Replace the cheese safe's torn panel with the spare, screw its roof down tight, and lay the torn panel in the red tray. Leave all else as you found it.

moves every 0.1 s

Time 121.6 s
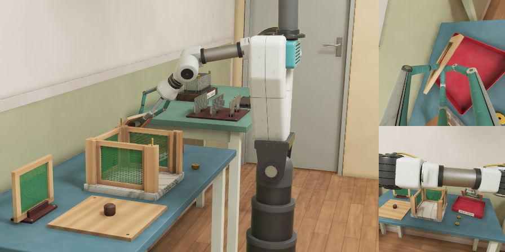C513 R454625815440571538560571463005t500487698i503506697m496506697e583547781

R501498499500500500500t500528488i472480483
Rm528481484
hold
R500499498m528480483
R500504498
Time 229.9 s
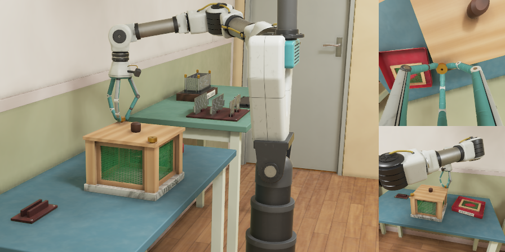C513 R439615760500600500406500465022t500483699i515511699m486510699e527527772

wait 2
Rt499520493i479485491m521481490
hold
Rt500510497i489492496m511490496
R502498499500499500500t500501500i500500501m501500500
R502498499500497500500t500499500i501500500m499501500
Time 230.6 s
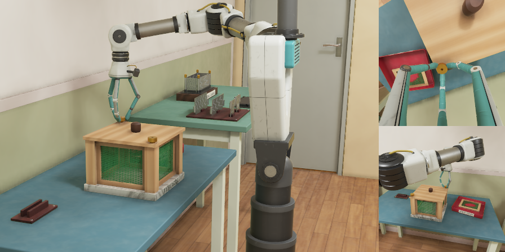C513 R439615761500600500405500468025t500482699i516512700m485511700e527527772

R501499499500496500500t500498500i501501500m499501500
R501499498500484500500t500498500i501500499m498500500
R501499498500464500500t500497500i502500500m498500500
R501499498500445500500t500496500i505501500m495502500
R501499499500435500500t500496500m495501500e498504500
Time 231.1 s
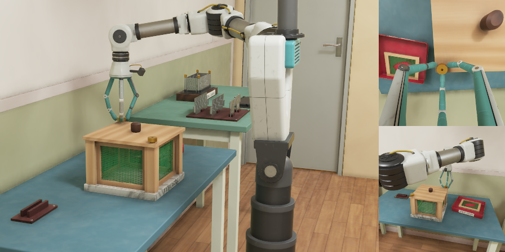C513 R439615760500600500428500431033t500477699i520513700m481513700e527528772

R501498499500431500500i503500500
R501498499500430500500
R501498498500430500500t500499500
R501499499501430500500
R500499499500430500500e501505501
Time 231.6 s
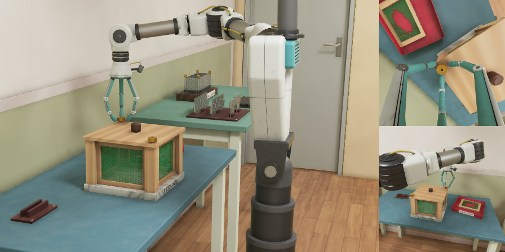C513 R439615761500600500521500402038t500475699i522513700m479513700e527530773

R500498498500429500500
R501498498500429500500
R501499498500429500500
R501499499500430500500e499503500
R501498499500430500500
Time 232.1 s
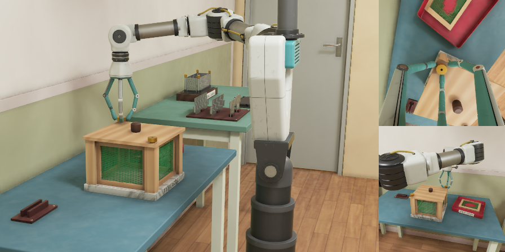C513 R439615760500600500594500467038t500475699i522513700m479513700e527531773

R501498499500430500500
R501498499500429500500
R501499499500429500500
R500499499500430500500e500502500
R500499498500430500500
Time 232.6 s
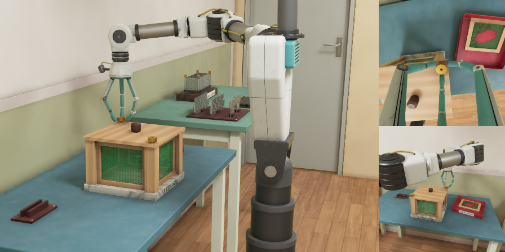C513 R439615761500600500577500563038t500475699i522513700m479513700e527532773

R500498498500430500500
R501498498500429500500
R501499499500429500500
R501498499500430500500
R501499498500430500500e501503501
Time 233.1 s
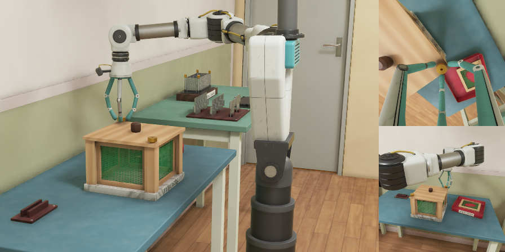C513 R439615761500600500487500599038t500475699i522513700m479513700e527534773

R501499498500430500500
R501498498500429500500
R501498499500429500500
R501499499500429499500
R501499499500442499500e499501500
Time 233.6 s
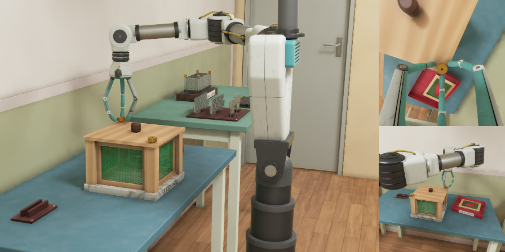C513 R439615761500600500408500540038t500475699i522513700m479513700e527535774

R500499498500464500500
R500498498500484500500
hold
R501498499
hold
Rt500502500i497498500m503498500
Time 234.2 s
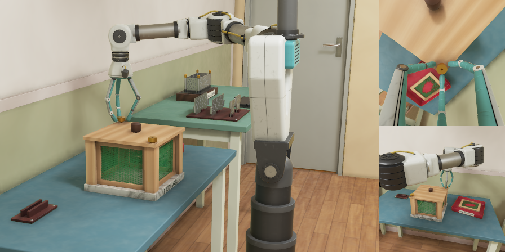C513 R439615760500600500402500519038t500475699i522513700m479513700e527534773

R501498499500501500500t500505500i496497500m505497500
R501498499500502500500i496497500
R501499499500504500500t500504500i496497500m505497500
R501499499500506500500t500504500i495498500m505497500
R501499499500512500500t500505500i499500500m505497500
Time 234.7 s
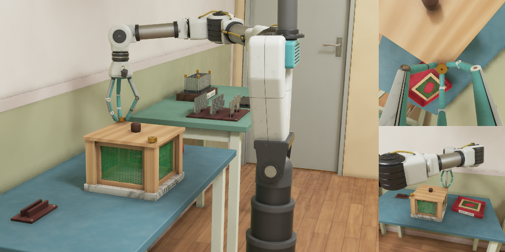C513 R439615760500600500403500524026t500480700i518509700m484510700e527534773

R501499498500521500500t500504499i494497498m506496498
R501499498501537500500t500510496i484492494m515491494
R500499498501552500500t500516494i476488490m521486490
R501499499501563500500t500512496i481491493m517489493
R501498499500567501500
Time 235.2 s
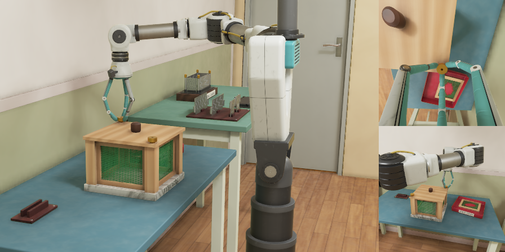C513 R439615760501600500437500577023t500482699i517508699m486509700e527534773

R501498499500568501500i482492494m517489493
R501498499500568501500i481493494
R501498499500568500500
R500498499500569500500
R501498499500569500500
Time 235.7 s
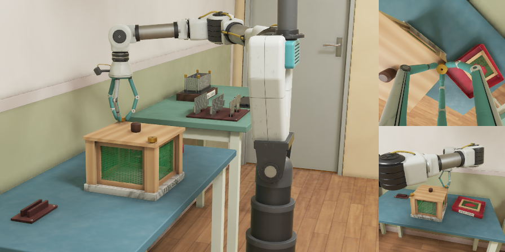C513 R439615760500600500530500595023t500482699i516508699m485509700e527535773

R501498499501569500500
R501498499501568500500
R501498499501568500500
R501498499500569501500
R501498499500569501500
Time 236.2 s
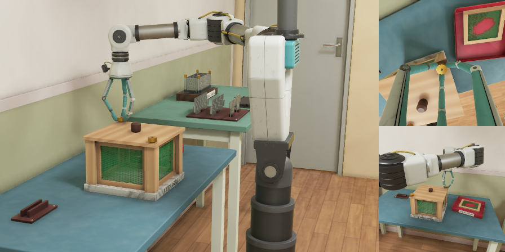C513 R439615760500600500596500527023t500482699i516508699m485509700e527535773

R501498499500569501500i483493494m518489492
R501498499500568500500
R501498499500568500500
R501498499500568500500
R501498499501569500500
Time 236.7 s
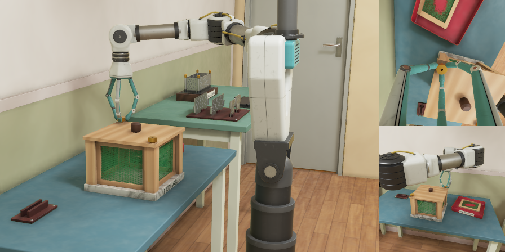C513 R439615760500600500575500434023t500482699i516509699m484509700e528535774

R501498499500569500500
R501498499500569500500t500512496i482492493m521489491
R501498499500569500500t500511496i483492494m519489492
R501498499500568500500
R501498499500568500500
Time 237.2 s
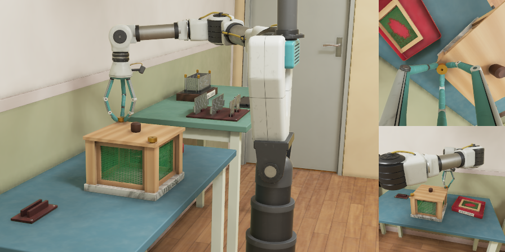C513 R439615760500600500486500401023t500482698i516509699m485509699e528536774

R501498499500568500500
R501498499500569500500
R501498499500569500500
R501498499500565500500t500512496i479491492m521487491
R501498499500547500500t500514496i477490491m523486490
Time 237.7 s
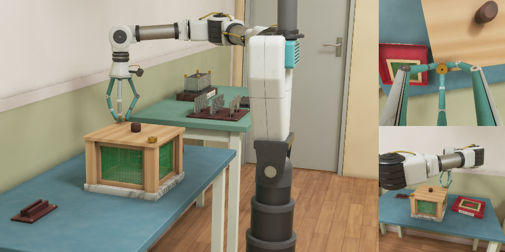C513 R439615760500600500410500456023t500482698i516509699m485509699e528536774

Rt500516495i474488490m526485489e496473494
Re496465493
Ri475489490
hold
hold
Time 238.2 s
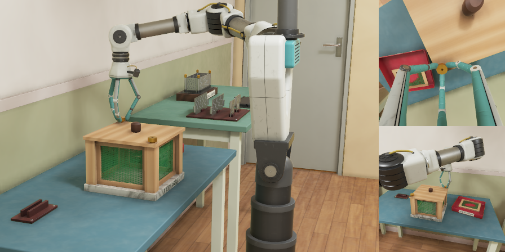C513 R439615760500600500405500469023t500483698i516509699m485509699e527527772

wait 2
R501498499501499500500t500508498i487494496m513492495
R501498499501498500500t500501500i500500501m501500500
R501498499500497500500t500499500i501500500m499500500
R501498499500492500500t500499500i501501500m499501500
R501499499500474500500t500498499i501501499m499501499
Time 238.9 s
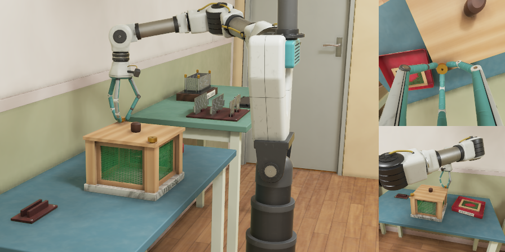C513 R439615761500600500406500465027t500481699i518510700m484510700e527527772

R500499498500454500500t500497500i502501500m498501500
R500499498500439500500t500496500i503501500m497502500
R501498498500433500500t500498500i502501500
R501498499500430500500i502501500m497502500
R501498499501430500500t500499501e498504500
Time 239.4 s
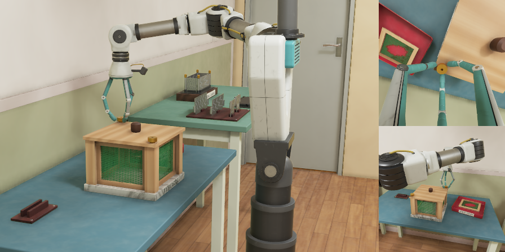C513 R439615760500600500461500408034t500477698i521511700m480513700e527529773

R501498499501430500500m498500500
R501499498500430500500i500501500
R501499498500429500500t500499500
R501499499500429500500e501504501
R501499499500429500500
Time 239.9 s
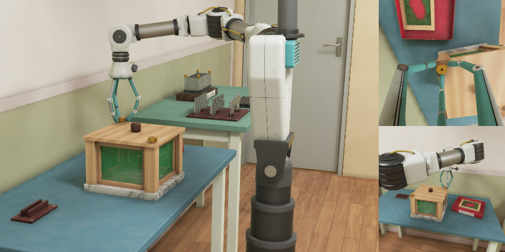C513 R439615760500600500558500419037t500475699i522512700m479513700e527530773

R501498499500430500500
R501498498500430500500
R501498499500430500500
R501499498500430500500e499504500
R500498499500429500500
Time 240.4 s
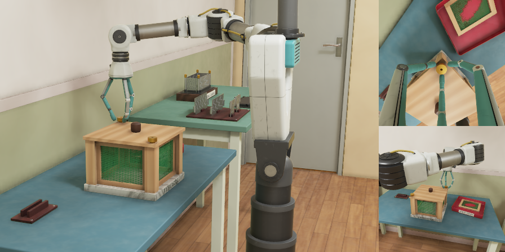C513 R439615760500600500600500507037t500475699i522512700m479513700e527532773

R500498499500429500500
R501498499500429500500
R501499499500430500500e501502500
R501499498500430500500
R501499498500430500500
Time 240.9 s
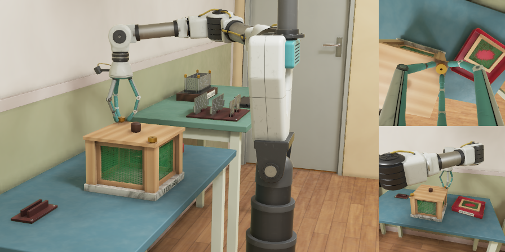C513 R439615761500600500546500589037t500475699i522512700m479513700e527533773

R500498498500430500500
R501498499500430500500
R501498498500429500500e501503501
R501499498500429500500
R501499498500429500500
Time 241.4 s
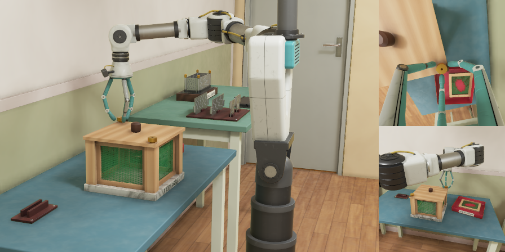C513 R439615760500600500448500586037t500475699i522512700m479513700e527534773

R501499499500430500500
R501499499500434500500e498502501
R501498499500452499500
hold
hold
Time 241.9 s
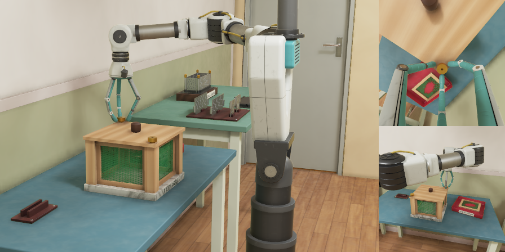C513 R439615760500600500402500522037t500475699i522512700m479513700e527534773

hold
hold
hold
R501499499500501501500t500504500i495497500m505497500
R501499499500502501500
R501499499500503500500t500504500i495497500
